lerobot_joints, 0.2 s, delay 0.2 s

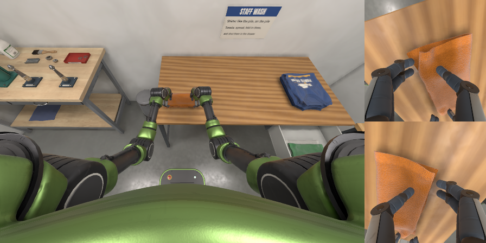R joints -10 21 75 12 -53 164, 672 -96 865, 8 3 -100, -92 -39 -8, 44, tips 0 -31 145, 12 30 147, -12 30 147. L joints -9 20 77 14 -51 161, 675 106 867, 12 -5 -99, 91 -39 13, 44, tips 0 31 146, 12 -30 147, -12 -30 147. Torso joints 678. Base. Head 0 63. Camera 98 0 1663, 45 0 -89, 0 -100 0
{"right_j1.pos": -10.1, "right_j2.pos": 21.2, "right_j3.pos": 75.1, "right_j4.pos": 11.5, "right_j5.pos": -52.6, "right_j6.pos": 163.7, "right_grip.pos": 35, "right_thumb_x.pos": 0.0, "right_thumb_y.pos": -31.2, "right_thumb_z.pos": 145.2, "right_index_x.pos": 11.5, "right_index_y.pos": 30.3, "right_index_z.pos": 146.7, "right_middle_x.pos": -11.5, "right_middle_y.pos": 30.2, "right_middle_z.pos": 147.0, "left_j1.pos": -8.6, "left_j2.pos": 19.8, "left_j3.pos": 76.7, "left_j4.pos": 13.8, "left_j5.pos": -50.7, "left_j6.pos": 161.2, "left_grip.pos": 35, "left_thumb_x.pos": 0.0, "left_thumb_y.pos": 31.0, "left_thumb_z.pos": 145.6, "left_index_x.pos": 11.5, "left_index_y.pos": -30.1, "left_index_z.pos": 147.1, "left_middle_x.pos": -11.5, "left_middle_y.pos": -30.3, "left_middle_z.pos": 147.1, "t1.pos": 677.9, "forward.pos": 0.0, "left.pos": 0.0, "turn_left.pos": 0.0, "pan.pos": -0.1, "tilt.pos": 63.0}

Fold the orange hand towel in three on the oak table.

{"right_j1.pos": -9.7, "right_j2.pos": 21.3, "right_j3.pos": 71.3, "right_j4.pos": 12.4, "right_j5.pos": -48.9, "right_j6.pos": 162.3, "right_grip.pos": 30, "right_thumb_x.pos": 0.0, "right_thumb_y.pos": -26.7, "right_thumb_z.pos": 144.7, "right_index_x.pos": 11.5, "right_index_y.pos": 26.3, "right_index_z.pos": 146.2, "right_middle_x.pos": -11.5, "right_middle_y.pos": 26.2, "right_middle_z.pos": 146.5, "left_j1.pos": -8.2, "left_j2.pos": 20.0, "left_j3.pos": 72.9, "left_j4.pos": 15.2, "left_j5.pos": -47.1, "left_j6.pos": 159.4, "left_grip.pos": 30, "left_thumb_x.pos": 0.0, "left_thumb_y.pos": 26.5, "left_thumb_z.pos": 144.6, "left_index_x.pos": 11.5, "left_index_y.pos": -26.1, "left_index_z.pos": 146.1, "left_middle_x.pos": -11.5, "left_middle_y.pos": -26.3, "left_middle_z.pos": 146.1, "t1.pos": 677.9, "forward.pos": -0.2, "left.pos": 0.0, "turn_left.pos": 0.0, "pan.pos": -0.1, "tilt.pos": 63.0}
